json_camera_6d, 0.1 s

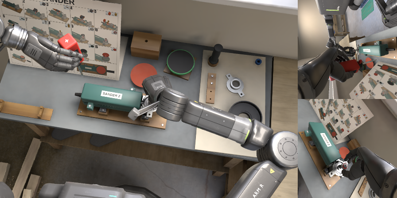R 11 -5 1082, 0 34 94, -35 -88 32, 29, tips 15 24 124, 24 68 125, 6 69 125, -10 41 63, -22 40 57. L -232 -126 970, 57 -17 80, -60 -75 27, 35, tips 16 -22 124, 20 -72 126, 4 -72 125, -12 -71 121, -27 -88 110. Base. Camera 1143, 0 -36 -93
{"right": {"position": [0.011, -0.005, 1.082], "rotation": [-0.938, 0.326, -0.115, -0.346, -0.882, 0.320], "gripper": 0.029, "thumb": [0.015, 0.024, 0.124], "index": [0.024, 0.068, 0.125], "middle": [0.006, 0.069, 0.125], "ring": [-0.010, 0.041, 0.063], "little": [-0.022, 0.040, 0.057]}, "left": {"position": [-0.232, -0.126, 0.970], "rotation": [-0.561, 0.634, 0.532, -0.598, -0.755, 0.269], "gripper": 0.035, "thumb": [0.016, -0.022, 0.124], "index": [0.020, -0.072, 0.126], "middle": [0.004, -0.072, 0.125], "ring": [-0.012, -0.071, 0.121], "little": [-0.027, -0.088, 0.110]}, "base": [0.000, 0.000, 0.000]}

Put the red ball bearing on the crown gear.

{"right": {"position": [0.011, -0.006, 1.075], "rotation": [-0.938, 0.322, -0.127, -0.346, -0.877, 0.335], "gripper": 0.029, "thumb": [0.015, 0.024, 0.125], "index": [0.024, 0.069, 0.125], "middle": [0.006, 0.068, 0.125], "ring": [-0.010, 0.041, 0.065], "little": [-0.021, 0.040, 0.058]}, "left": {"position": [-0.232, -0.126, 0.969], "rotation": [-0.561, 0.634, 0.533, -0.598, -0.755, 0.268], "gripper": 0.021, "thumb": [0.017, -0.064, 0.107], "index": [0.020, -0.049, 0.119], "middle": [0.004, -0.059, 0.121], "ring": [-0.011, -0.064, 0.120], "little": [-0.027, -0.088, 0.110]}, "base": [0.000, 0.000, 0.000]}
